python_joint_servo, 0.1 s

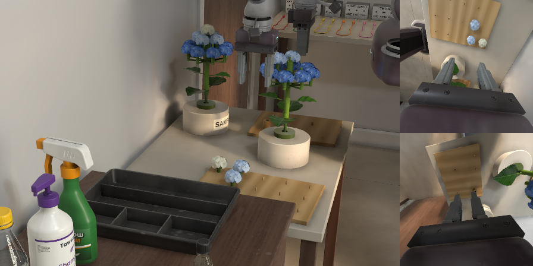R joints 4 12 36 113 0 21 -4, 357 -210 979, -1 0 -100, 0 100 0, 25. L joints -5 19 32 102 2 28 -88, 412 154 987, -1 -1 -100, 100 -3 0, 54. Torso joints 784. Base. Camera 88 1640 1446, 28 -89 -37, -95 -30 2
right.servo_j([0.071, 0.203, 0.620, 1.967, -0.001, 0.360, -0.073])
right.gripper.move(0.025)
left.servo_j([-0.090, 0.324, 0.552, 1.772, 0.028, 0.496, -1.540])
left.gripper.move(0.054)
torso.move(0.784)
base.move(0.000, 0.000, 0.000)

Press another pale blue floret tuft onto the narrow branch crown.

right.servo_j([0.071, 0.204, 0.619, 1.966, -0.003, 0.361, -0.070])
left.servo_j([0.023, 0.444, 0.585, 1.696, 0.004, 0.416, -1.640])
